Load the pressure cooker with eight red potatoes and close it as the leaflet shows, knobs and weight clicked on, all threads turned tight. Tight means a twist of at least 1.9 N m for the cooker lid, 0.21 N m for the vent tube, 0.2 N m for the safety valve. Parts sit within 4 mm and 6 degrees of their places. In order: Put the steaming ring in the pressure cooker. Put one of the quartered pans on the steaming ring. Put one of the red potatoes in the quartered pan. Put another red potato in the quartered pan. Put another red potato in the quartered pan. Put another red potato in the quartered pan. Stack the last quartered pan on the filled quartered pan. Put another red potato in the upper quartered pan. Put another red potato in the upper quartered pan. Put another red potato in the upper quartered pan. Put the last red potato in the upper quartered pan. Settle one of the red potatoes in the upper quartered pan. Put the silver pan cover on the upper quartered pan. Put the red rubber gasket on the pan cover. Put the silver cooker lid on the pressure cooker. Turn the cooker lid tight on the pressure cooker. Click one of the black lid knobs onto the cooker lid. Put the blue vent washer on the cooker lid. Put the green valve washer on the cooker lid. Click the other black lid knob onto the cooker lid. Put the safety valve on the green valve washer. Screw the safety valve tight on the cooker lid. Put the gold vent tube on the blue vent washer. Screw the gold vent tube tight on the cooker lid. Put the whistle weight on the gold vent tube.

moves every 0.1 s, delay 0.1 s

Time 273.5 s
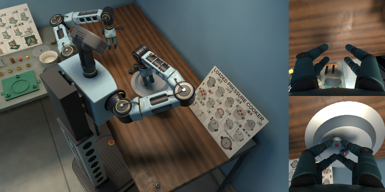C551 R510768487518598504485499599018t518483630i519517630m481505626r481495626e548722426 L452768564500600500528500404039t518528631i519472631m481473631r481527631e379732568

R497501490499571500500e496491508
R496501490499571500500i500470484m500484491e496492506
R494501491500571500500e497493503
R493500492500571500500e498493499
R492500494500571500500e498493498
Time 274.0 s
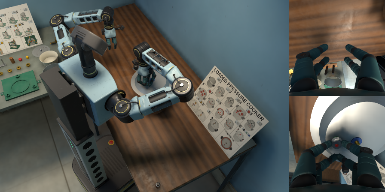C551 R508768483512598487575500566018t518483630i519517630m481506626r481495626e547718429 L452768564500600500528500404039t518528631i519472631m481473631r481527631e379733568

R491500495500570500500e498493495
R490500497500570500500e499493493
R490500499500568500500e499493491
R492500500500559500500
R493500500500547500500
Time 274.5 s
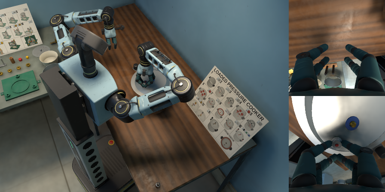C551 R505768482496598483596500473019t518483630i519517630m481506626r481495626e546715426 L452768564500600500528500404039t518528631i519472631m481473631r481527631e379733568

R495500500500529501500
hold
Rt500518493m500485491r500515491
hold
hold
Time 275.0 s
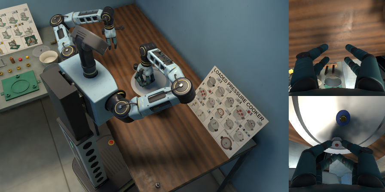C551 R503768483489598486582500442019t518483630i519517630m481506626r481495626e546714424 L452768564500600500528500404039t518528631i519472631m481473631r481527631e379733568

R499500498t500509497i500484494m500492496r500508496
R499499498t500500499i500501500m500499500r500501500
Rt500498500i500502500m500502500r500498500
R499499498500497500500t500496500i500504500m500504500r500496500
R501500498500488500500
R503501497500476499500
R505501497500459499500t500501500m500507501r500493501
R507500497500445500500t500500501m500509503r500490503e500505510
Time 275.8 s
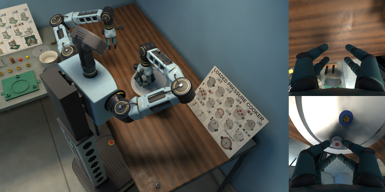C551 R504768482492598484590500456028t518478630i519522630m481510627r481491627e546714425 L452768564500600500528500404039t518528631i519472631m481473631r481527631e379733568

R508500498500435500500t500499501i500501501m500510504r500489504e500505510
R509499499500431500500m500508503r500491503e500506509
R508499501500430500500m500506502e501507507
R508497503500430500500t500499500r500496501e501507505
R507497505500431500500e502507502
